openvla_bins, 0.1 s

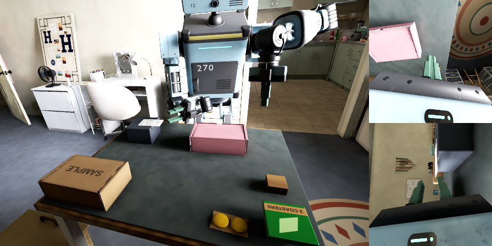R -61 -28 811, -78 31 -54, -9 81 58, 34. L 281 -71 646, 3 96 27, 84 12 -52, 0. Base. Camera 419, -6 -90 -43

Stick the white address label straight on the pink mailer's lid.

123 131 129 119 132 122 61 128 128 128 128 128 128 0 128 128 128
